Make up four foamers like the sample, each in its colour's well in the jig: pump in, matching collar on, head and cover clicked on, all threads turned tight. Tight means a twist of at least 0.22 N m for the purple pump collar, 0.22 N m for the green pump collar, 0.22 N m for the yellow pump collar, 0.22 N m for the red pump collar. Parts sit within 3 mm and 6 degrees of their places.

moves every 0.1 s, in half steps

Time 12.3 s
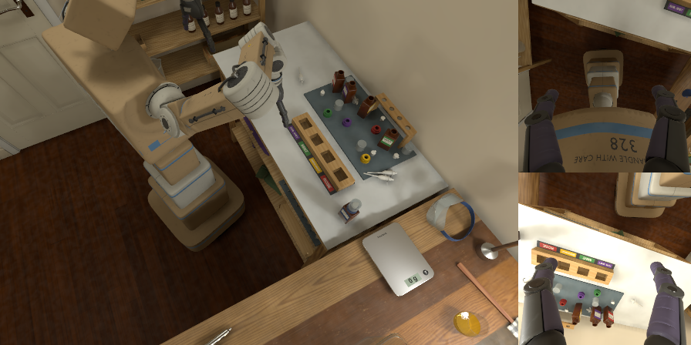C564 R504702406500600500431500572126t500426646i500574647e490617354 L442674464500600500569500428126t500575646i500426647e384606479

R496496500 L496498500
B500500499
B500501495
B501501489
B501502483
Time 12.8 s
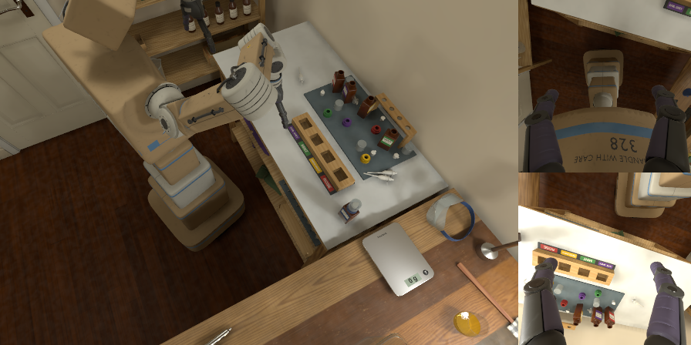C564 R504702404500600500432500573126t500426646i500574647e489617353 L443674464500600500568500427126t500575646i500426647e385606479

R497498501 B502502478
B502503472
B503503467
B503504461
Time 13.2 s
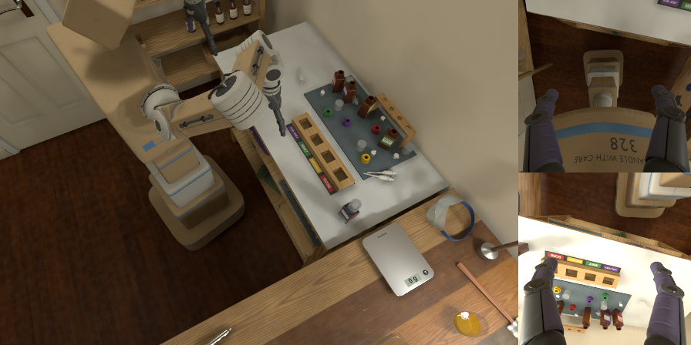C564 R502702397500600500438500578126t500426646i500574647e483617347 L446674461500600500562500422126t500575646i500426647e389606481

B503504457
B503505452
B504505446
B505506442
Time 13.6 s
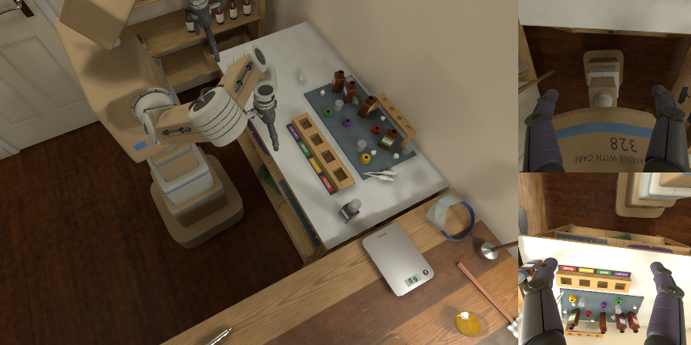C564 R498702384500600500449500586126t500426646i500574647e472617336 L450674454500600500551500414126t500575646i500426647e397606482

B505506438
B505507434
B506507429
B506507427
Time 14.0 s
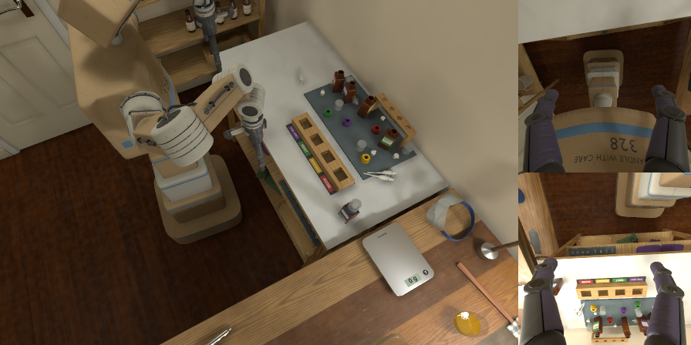C564 R489702367500600500466500594126t500426646i500574647e455617325 L456674445500600500534500406126t500575646i500426647e409606482

B506507423
B506508422
B507508417
B507508417
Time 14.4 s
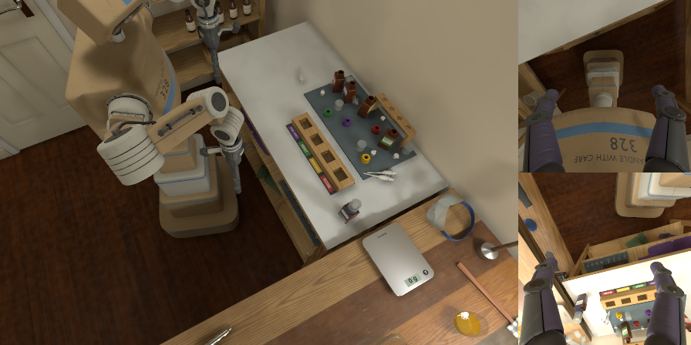C564 R474702349500600500489500599126t500426646i500574647e432617316 L460674433500600500512500401126t500575646i500426647e422606480

B507508413
B506508413
B507509413
B507509411
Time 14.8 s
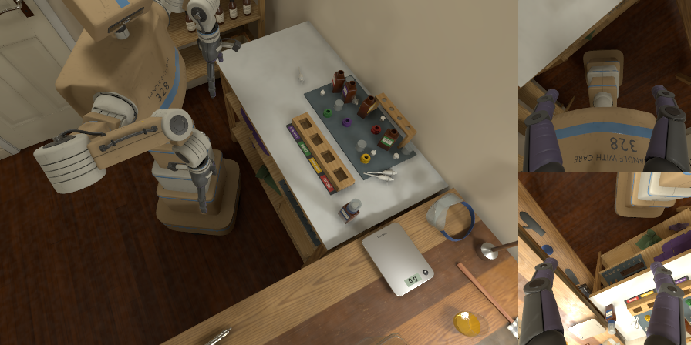C564 R454702334500600500514500599126t500426646i500574647e404617313 L460674419500600500486500401126t500575646i500426647e436606474

B507509409
B507508410
B508509410
B508509410
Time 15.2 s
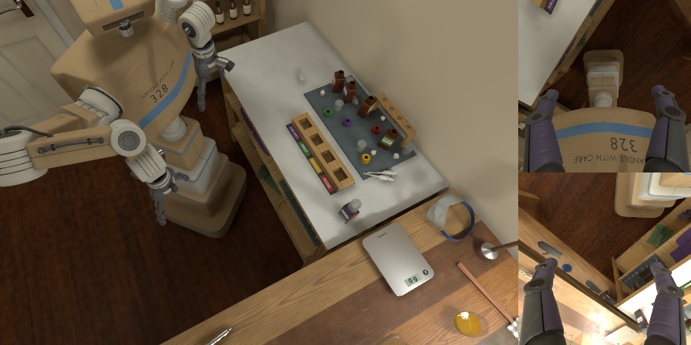C564 R429702324500600500539500592126t500426646i500574647e376617317 L458674404500600500461500408126t500575646i500426647e448606463

B507509412
B507508413
B507508414
B507508415
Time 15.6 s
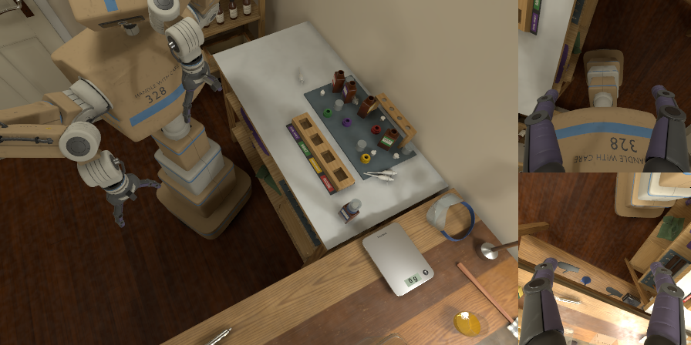C564 R403702322500600500561500579126t500426646i500574647e350617327 L451674392500600500439500421126t500575646i500426647e457606451

B506508420
B506508422
B506507424
B506507427
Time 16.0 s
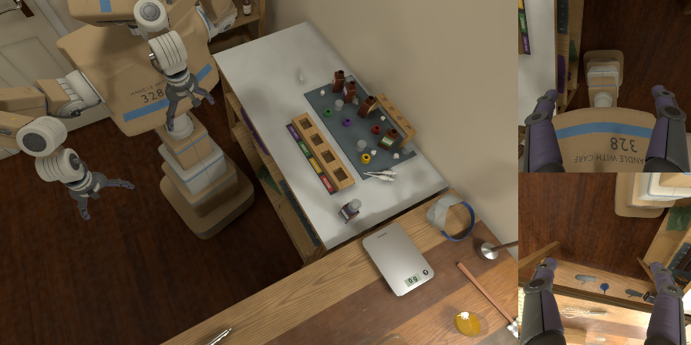C564 R380702325500600500578500563126t500426646i500574647e330617342 L443674382500600500422500437126t500575646i500426647e462606438

B505507433
B505507434
B505506439
B504505445
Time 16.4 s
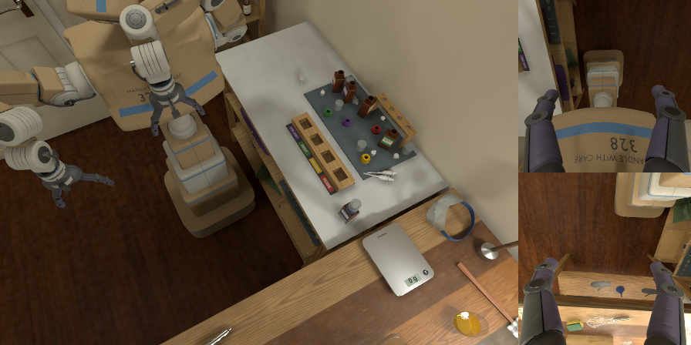C564 R362702331500600500588500547126t500426646i500574647e316617358 L435674375500600500412500453126t500575646i500426647e464606427

B504505449
B504505453
B503504457
B502503464
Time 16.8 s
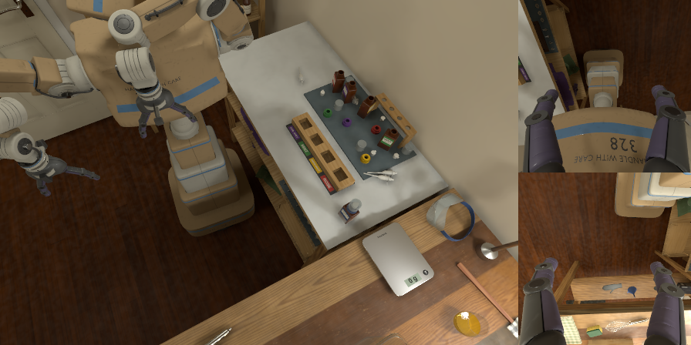C564 R350702338500600500594500535126t500426646i500574647e308617371 L428674371500600500406500465126t500575646i500426647e464606419

B502503469
B502503474
B502502478
B502502485
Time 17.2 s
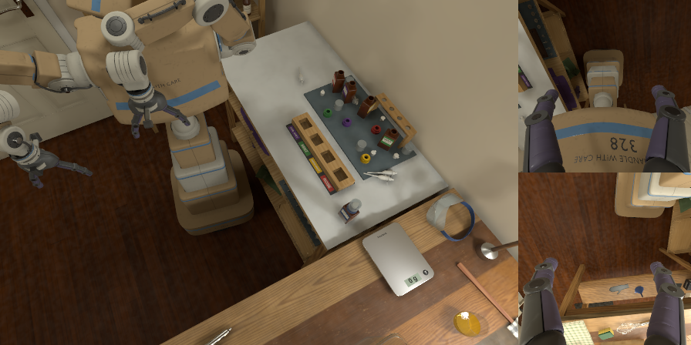C564 R343702342500600500596500527126t500426646i500574647e304617379 L424674370500600500404500473126t500575646i500426647e464606414

B501501490
hold
hold
hold
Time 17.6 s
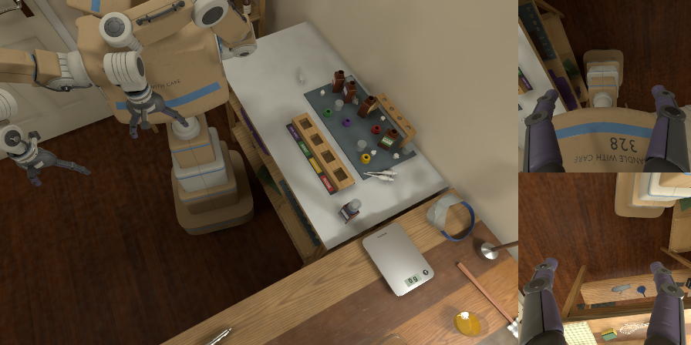C564 R342702343500600500597500525126t500426646i500574647e303617381 L423674369500600500403500475126t500575646i500426647e464606413

hold
hold
R503500504 L503502504
R501510503e505506503 L503510504e496512503
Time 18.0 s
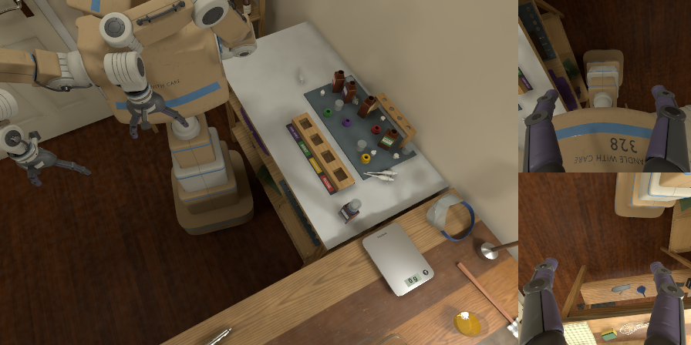C564 R342702343500600500597500525126t500426646i500574647e303617380 L423675369500600500403500475126t500575646i500426647e464606413

R501524503e508516506 L503524504e495526504
R503536504e509530505 L503538504e495538504
R503546504e506536501 L502548505e500542500
R501550503e505540498 L502550505e502544496
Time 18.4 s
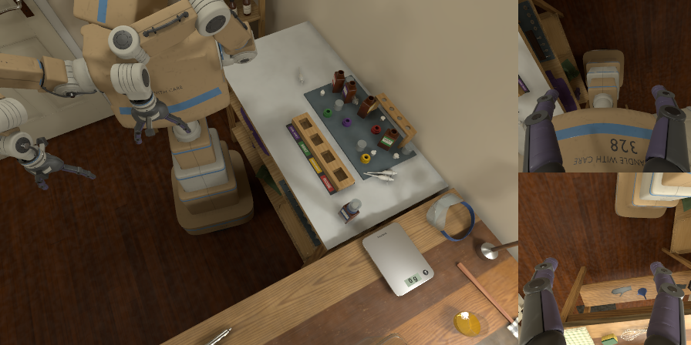C564 R342711343500600500597500525126t500426646i500574647e305622381 L423684369500600500403500474126t500575646i500426647e464612414

R503548504e505540498 L503550504e500546496
R501542503e504540500 L501544503e498544499
R501536503e504538502 L503538504e496542503
R503536504e504540500 L503536504e496542503
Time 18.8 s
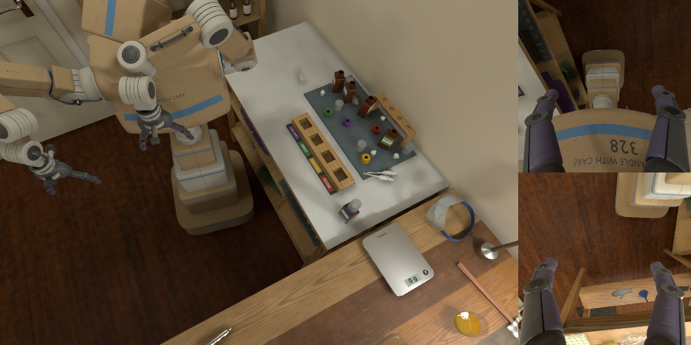C564 R342721343500600500597500525126t500426646i500574647e305630382 L423693369500600500403500475126t500575646i500426647e465621414

R503542504e504542497 L503542504e498544499
R501540503e504542497 L503542504e498544499
R501540503e503540499 L501542503e498544499
R503538504e504540500 L501540503e497542501
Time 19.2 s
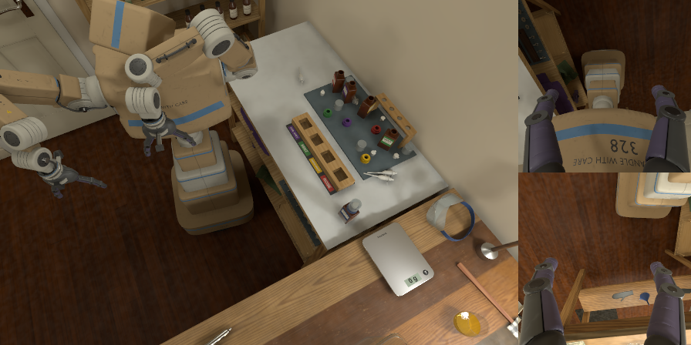C564 R342730343500600500597500525126t500426646i500574647e306638382 L423702369500600500403500475126t500575646i500426647e465630414

R503538504e504538500 L503538504e497542501
R501536503e504538502 L503536504e496542503
R501530503e504536505 L503530504e495540506
R501516503e504526505 L500520504e494530508
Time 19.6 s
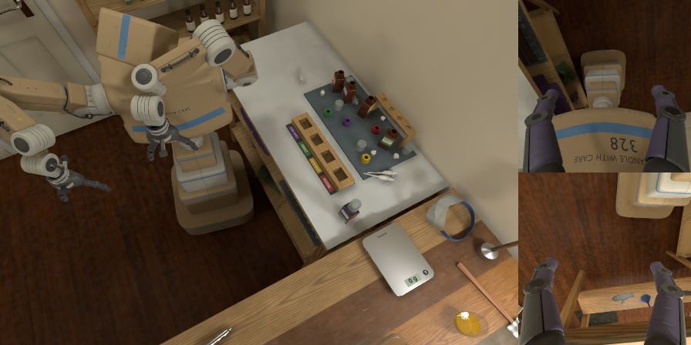C564 R342737343500600500597500525126t500426646i500574647e306646383 L423710369500600500403500475126t500575646i500426647e465638415

R503504504e504510502
R503498504 L503498504
hold
hold
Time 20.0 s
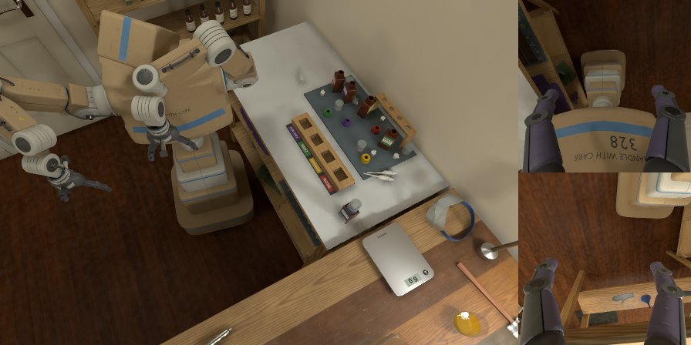C564 R342737343500600500597500525126t500426646i500574647e307647384 L423710369500600500403500475126t500575646i500426647e465639416

L501500503
hold
L501498503501500503500
L503494504503498506500
L502490505506496510500
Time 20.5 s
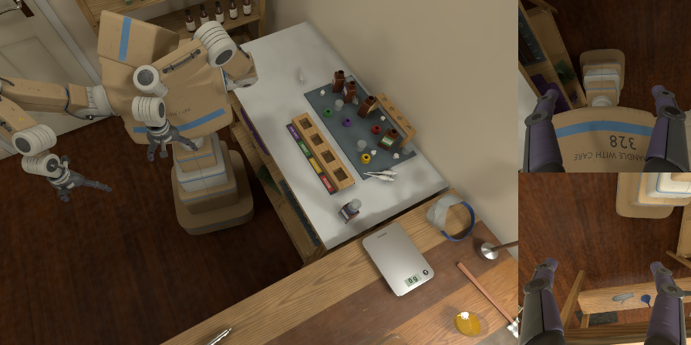C564 R342737343500600500597500525126t500426646i500574647e307647384 L423710369498600501403499474126t500575646i500426647e466639415

L500486504508494515500
L503482504511490522500
L506478501516488526500
L511474497518486530500
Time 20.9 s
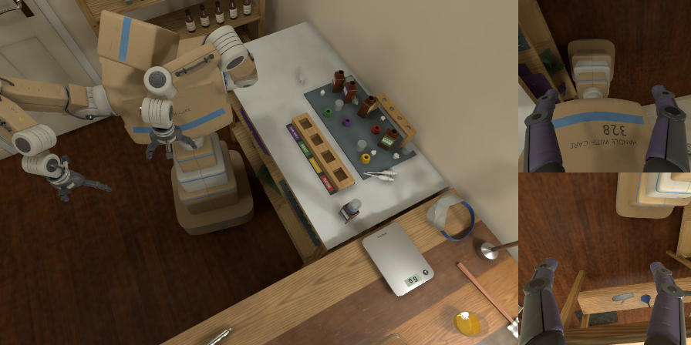C564 R342737343500600500597500525126t500426646i500574647e307647384 L422707370484598509406488468126t500575646i500426647e475640411

L517470493521484534500
L525468491523480537500
L534468486528476542500
L548466478530472545500
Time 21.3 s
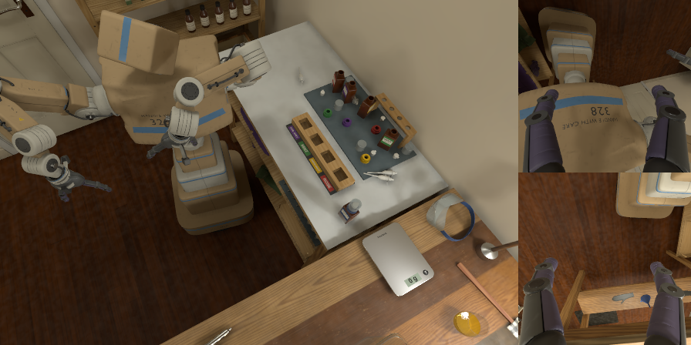C564 R342738343500600500597500525126t500426646i500574647e307647384 L426700367457588520418471451126t500575646i500426647e493647404

L564470473532470546500
L580476468536466548500
L598484463538462547500
L616496464541460546500
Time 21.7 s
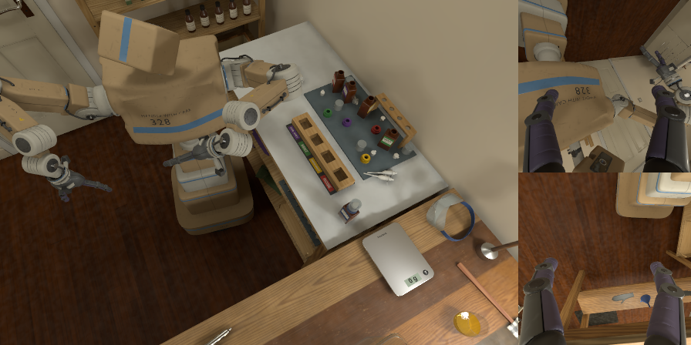C564 R342737343500600500597500525126t500426646i500574647e306647384 L441695360426562525444463426126t500575646i500426647e516662401

L636510465543454547500
L650526473544452546500
L668542482547450545500
L682558498547446543500
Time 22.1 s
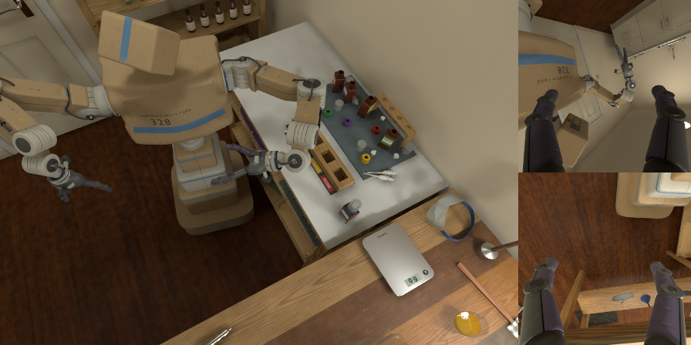C564 R342737343500600500597500525126t500426646i500574647e306648384 L471699353404527509485479403126t500575646i500426647e538685410

L689572518548444539500
L695582541548442534500
L694584566545440530500
L696586592543436525500
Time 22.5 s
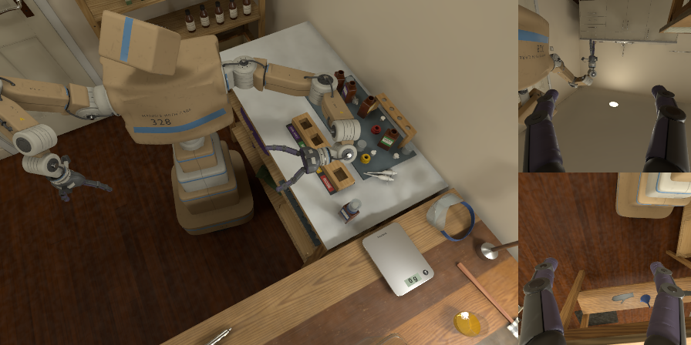C564 R342737343500600500597500525126t500426646i500574647e306648384 L513715359404505472528514405126t500575646i500426647e551703435

L687578614539436516500
L678566630537438506500
L657542635531444496500
L640522639530448486500e484450604
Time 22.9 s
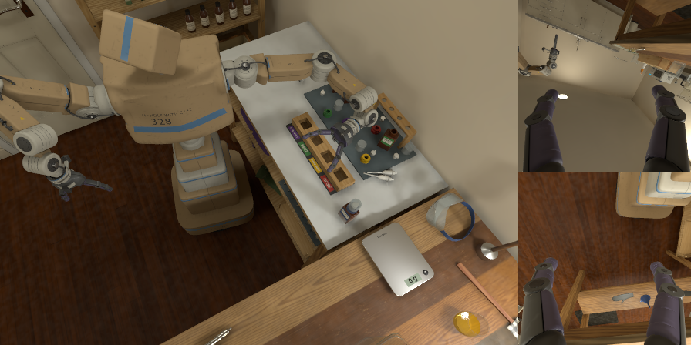C564 R342737344500600500597500525126t500426646i500574647e306648384 L552729383425511435564539433126t500575646i500426647e552702463

L621504640530452477500e477434578
L603492635532462469500e475418557
L585488626534472461500e472412537
L568492615538482457500e473414517
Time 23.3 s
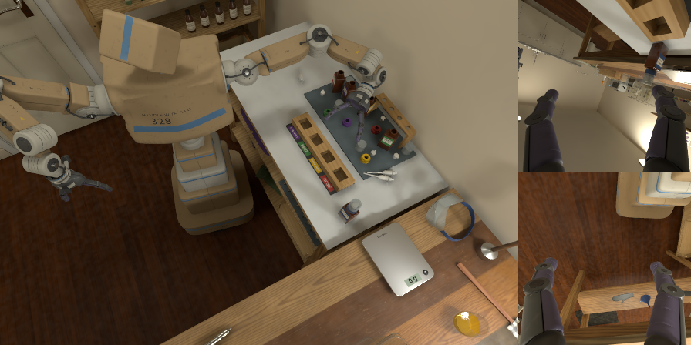C564 R342737344500600500597500525126t500426646i500574647e307647383 L575730411451540422586535464126t500575646i500426647e547686476

L556494608543492453500e473414499
L545496600545502453500
L540494596547510454500
L536490587547514457500
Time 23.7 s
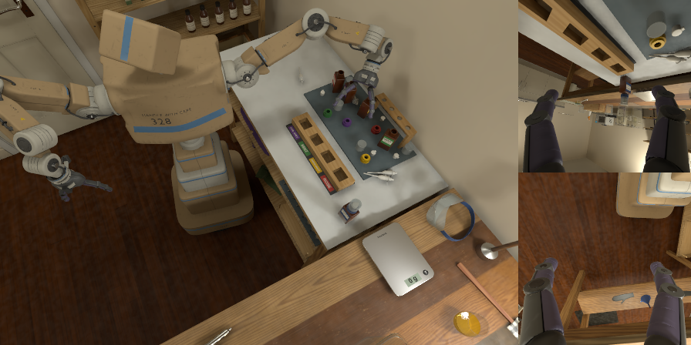C564 R342737343500600500597500525126t500426646i500574647e307648383 L587730433472575440595514473126t500575646i500426647e541669475

L529484574546518463500
L525476565544520467500
L522470552540520471500
L520466544537520477500
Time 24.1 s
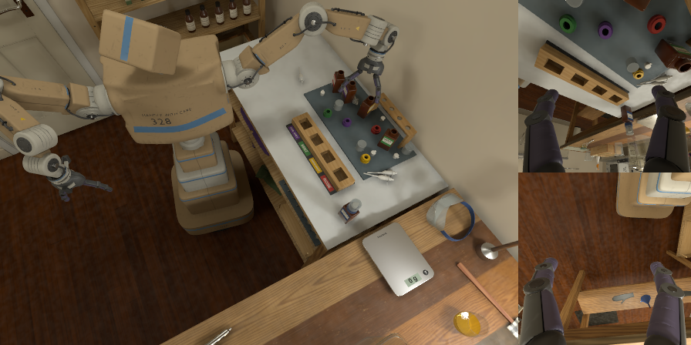C564 R342737343500600500597500525126t500426646i500574647e307648383 L594726447486594470592501462126t500575646i500426647e537658465

L518468534534518479500
L517468524530518482500
L511472517524516485500
L507474513519514490500
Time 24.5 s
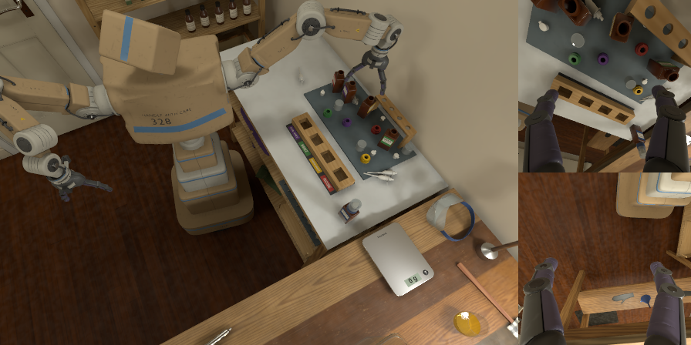C564 R342737343500600500597500525126t500426646i500574647e307648384 L598720453497600492587499450126t500575646i500426647e534652456

L504480509514510494500
L503486506511506497500
L500492504506504497500
hold
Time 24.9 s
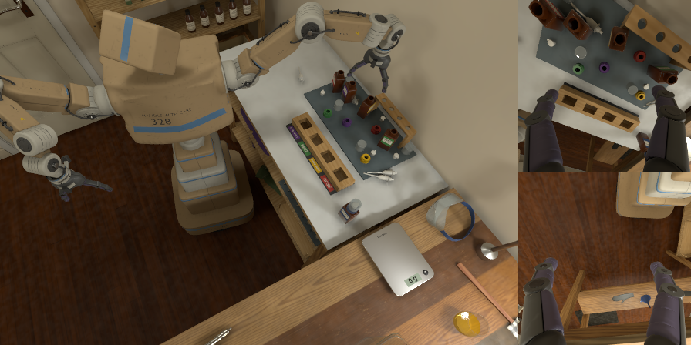C564 R342737343500600500597500525126t500426646i500574647e307648384 L599718454500600500584500445126t500575646i500426647e533651452

hold
L497496501
hold
L498498504t500492500i500508500
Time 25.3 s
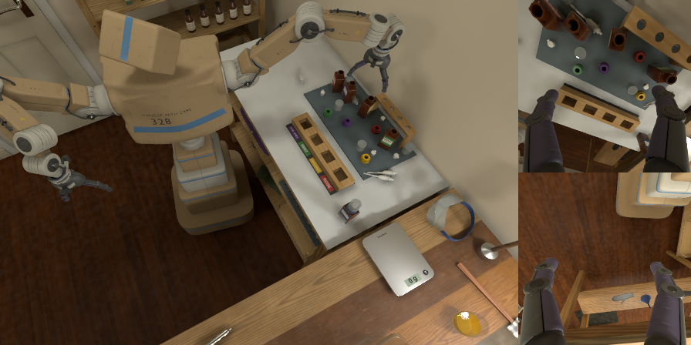C564 R342737343500600500597500525126t500426646i500574647e307648384 L599718454500600500584500445126t500574646i500426647e533651452

L493502512t500488500i500512500
L492506520498498499500t500489500i500511500
L492508523497496501500t500491500i500511500
L491508525497494501500t500494500i500511500
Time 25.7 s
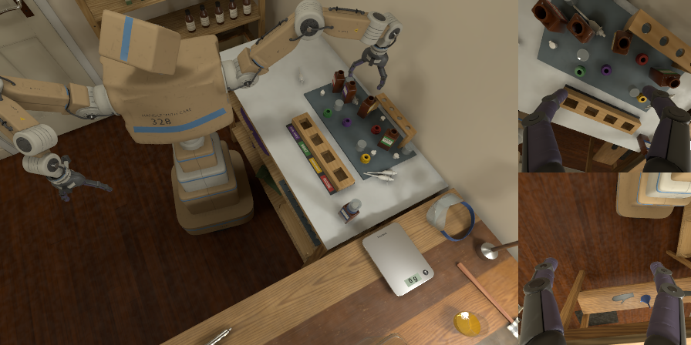C564 R342737344500600500597500525126t500426646i500574647e307648384 L598720458500600499585500447102t500560646i500441647e533651455

L491512529497492501500t500495500i500511500
L489514535496490500500t500495500i500511500
L488518541496486500500t500493500i500511500
L487520543496484500500t500493500i500511500
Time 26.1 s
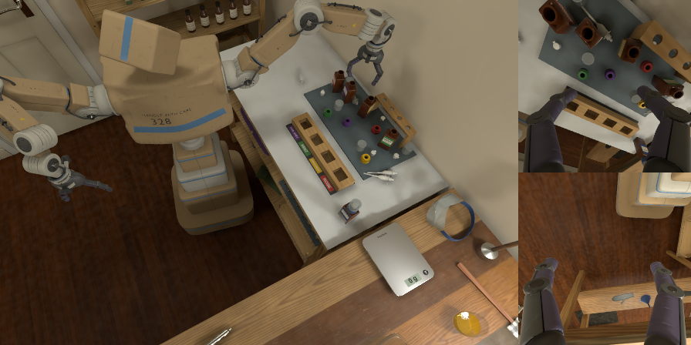C564 R342737344500600500597500525126t500426646i500574647e307648384 L596724465500600496589498454081t500552646i500455647e532651461

L488520544493484501500t500492500i500511500
L488520544493484501500t500492500i500511500
L487520545493484501500t500492500i500505500
L487522547493482501500t500492500i500504500
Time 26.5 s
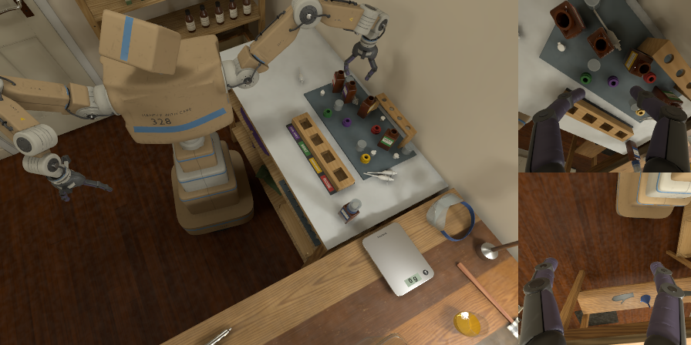C564 R342737343500600500597500525126t500426646i500574647e307648383 L594729474500600490594497465061t500543646i500465647e532653469

L486522544493482501500t500492500
L486522544495482502500t500495499i500511498
L487522545494484503500t500499500i500501500
L487520545494484503500t500493499i500509498
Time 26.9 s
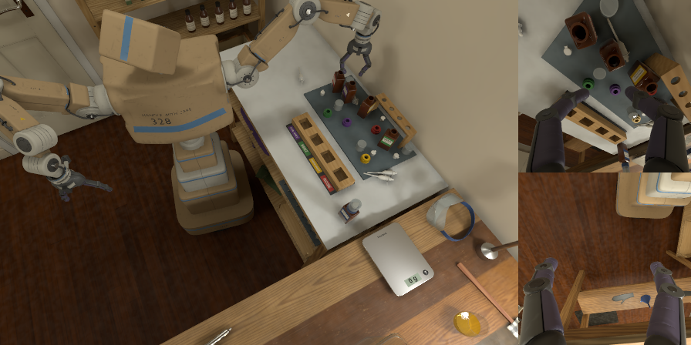C564 R342737343500600500597500525126t500426646i500574647e307648383 L592734483499599485597497477050t500537646i500470646e531656477

L487522545492482503500t500497500i500496500
L487522545493482501500
L487522543495484502500i500495501
L487522543494486503500
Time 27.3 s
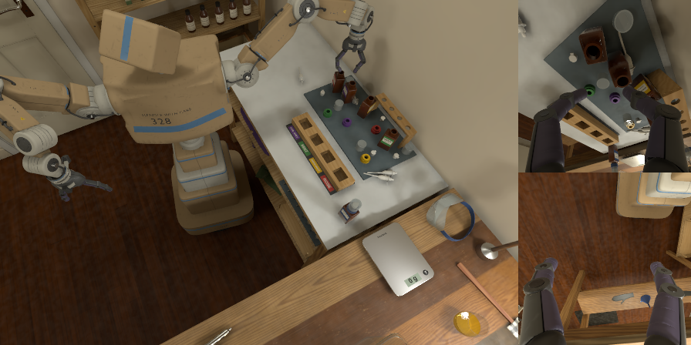C564 R342737344500600500597500525126t500426646i500574647e307648383 L590739492500598480599498489049t500533646i500468646e531660484

L488522541494486503500
L488524539496486503500
L490522536496488503500
L491520529497492501500
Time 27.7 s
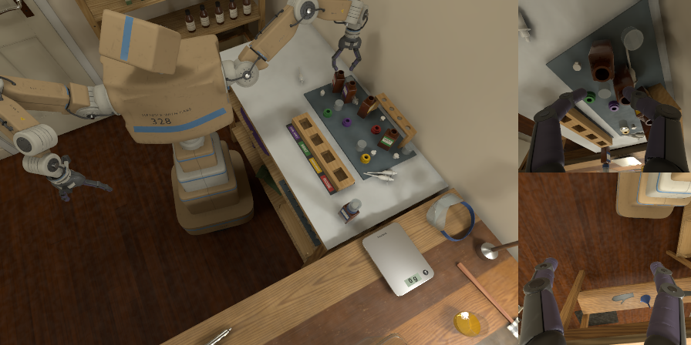C564 R342737344500600500597500525126t500426646i500574647e307648383 L588745499500597476600500499050t500533646i500467647e531665489

L492516519497496501500
L493514512500498500500
L494514511500498500500
L495512509
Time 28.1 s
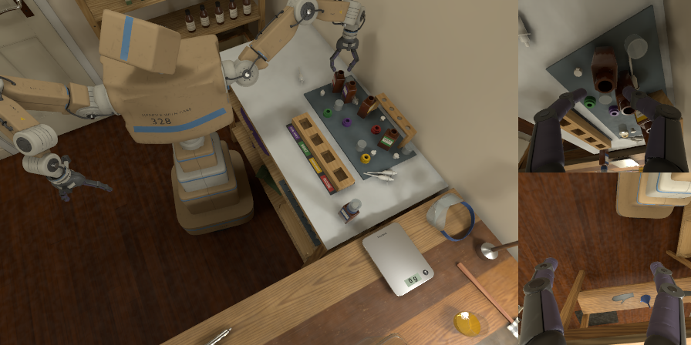C564 R342737343500600500597500525126t500426646i500574647e307648383 L587748502500597475600500500050t500533646i500467647e531668491

hold
hold
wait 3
L496496503
L496494503
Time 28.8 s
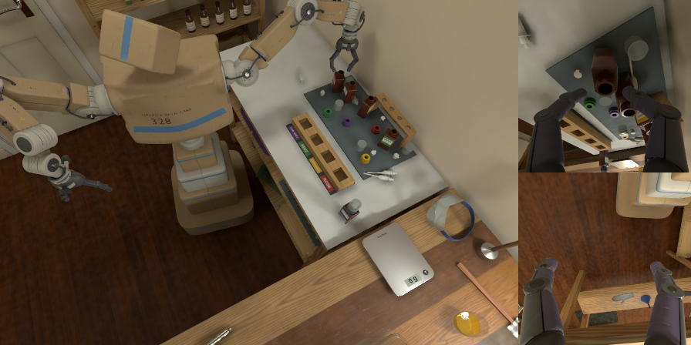C564 R342737344500600500597500525126t500426646i500574647e307648383 L587749502500597475600500500050t500533646i500467647e531669491

hold
hold
hold
L498508499t500495500i500505500
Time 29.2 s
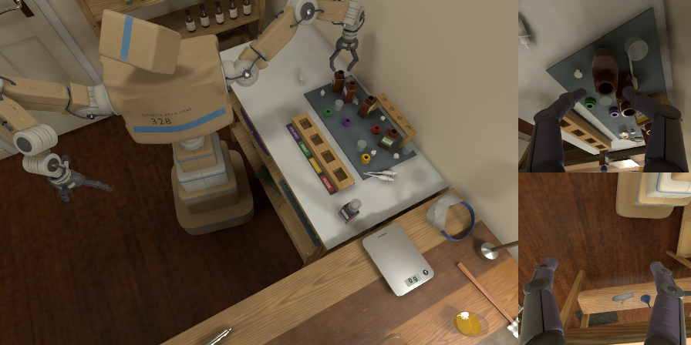C564 R342737344500600500597500525126t500426646i500574647e307648383 L587749502500597475600500500049t500533646i500467647e531668491

L497518496
L497520496t500495500i500505500
L497514496t500495500i500505500
L496508498t500495500i500505500
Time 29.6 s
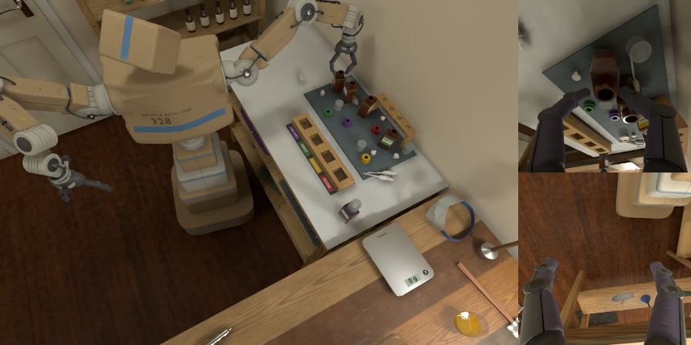C564 R342737344500600500597500525126t500426646i500574647e307648383 L587753501500597475600500500036t500527646i500474647e532670492

Lt500495500i500505500
Lt500495500i500505500
Lt500495500i500505500
Lt500495500i500505500
L499492502t500497499i500505498
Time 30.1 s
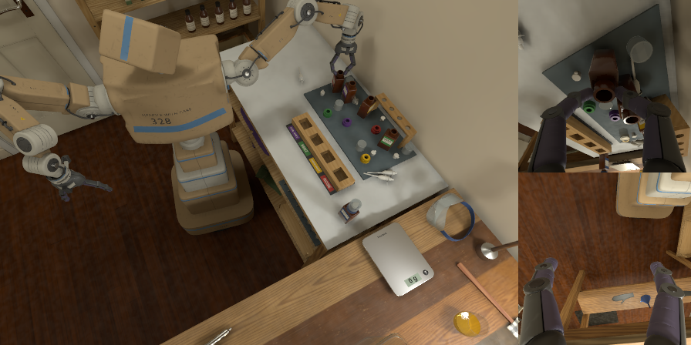C564 R342737344500600500597500525126t500426646i500574647e307648383 L587753501500597475600500500027t500521646i500478647e532670492

L497470505t500492497i500513495
L495446506t500487495i500520492
L485426494t500486494i500521492
L475418475500498500500t500486494
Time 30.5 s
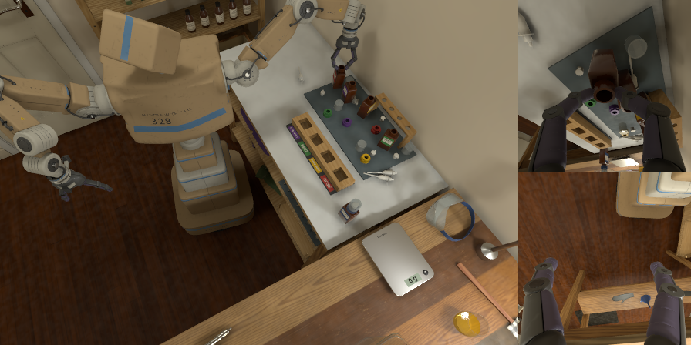C564 R342737344500600500597500525126t500426646i500574647e307648383 L586744501500597476600500500024t500520646i500479646e530665491

L462424444500496500500t500486495
L452438416500492500500i500521492e438440501
L448458401500488500500e441470526
L445470394499486502500e457512552
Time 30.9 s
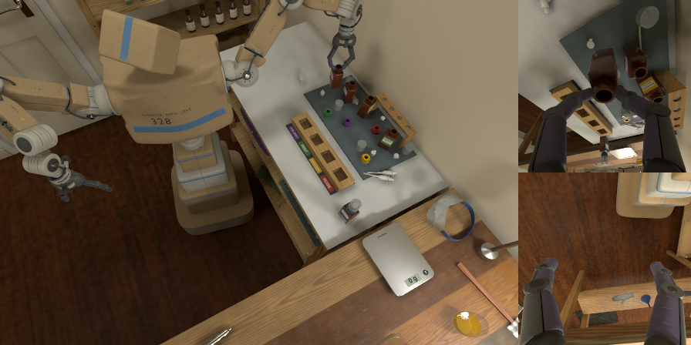C564 R342737343500600500597500525126t500426646i500574647e307648383 L578732486502597477600499506024t500520645i500479646e518654492

L443478393499486502500e474536559
L443482389499488502500e487536543
L449486378499486502500
L459492372499484502500
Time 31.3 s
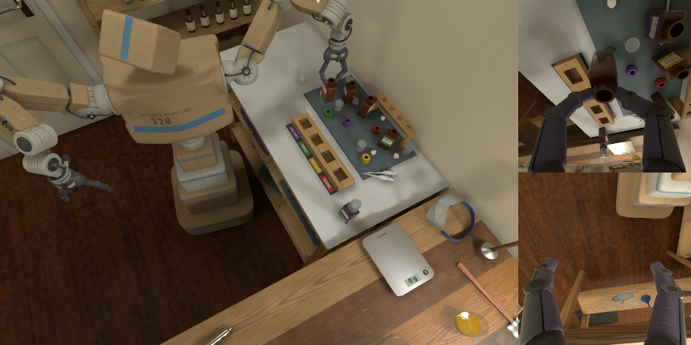C564 R342737344500600500597500525126t500426646i500574647e307648383 L567728462504597478599499516024t500520645i500479646e514660501

L471498365497484501500
L482502366497484501500
L496506365497484501500
L507512366497486501500
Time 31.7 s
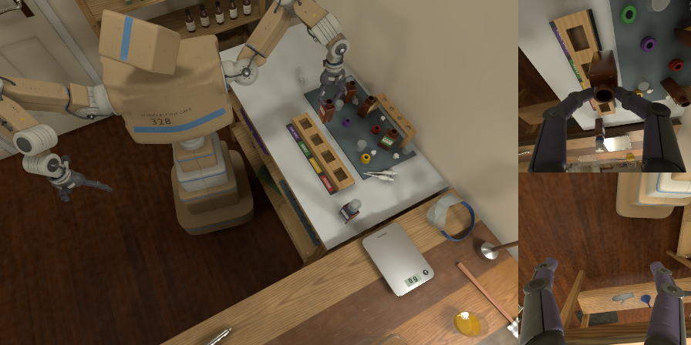C564 R342737343500600500597500525126t500426646i500574647e307648383 L563729435507598479596499527024t500520645i500479646e524661493

L518516367497486501500e567496406
L526520369496484500500e559494396
L531522372496484500500e550498388
L536522372496484500500e540502381
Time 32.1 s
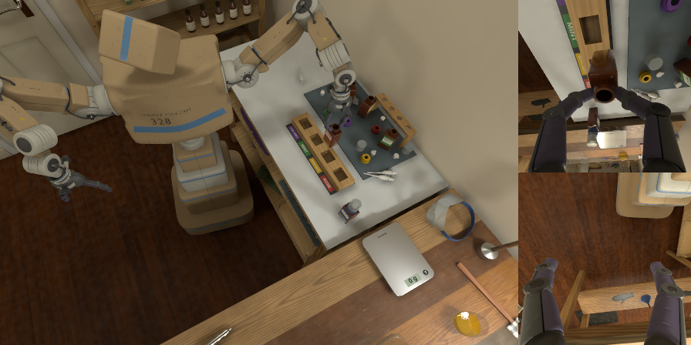C564 R342737343500600500597500525126t500426646i500574647e307647383 L568733408509598480593499537024t500520645i500479646e536659471

L538526376496486500500e529504375
L535528381496488500500
L529530407
L519530438
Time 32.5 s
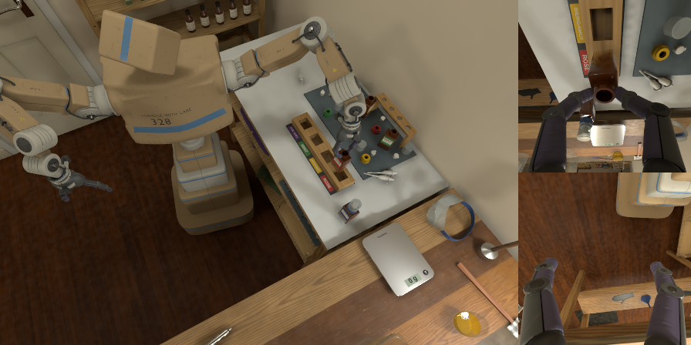C564 R342737343500600500597500525126t500426646i500574647e307647384 L575740384510598480590500544024t500520645i500479646e540660446

L511520470
hold
L500498500
hold
